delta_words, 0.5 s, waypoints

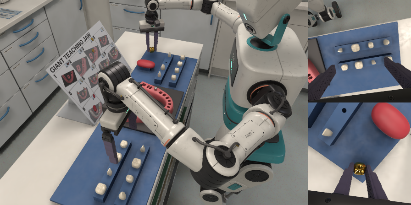R -11 745 1189, 0 100 0, -98 0 -19, 30. L -93 617 447, 0 100 0, -35 0 -94, 128. Base. Camera 799, 0 70 71, 100 0 0

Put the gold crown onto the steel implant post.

R right 7 up 56 near 97 ccw 11 close 10 L right 0 B500500500
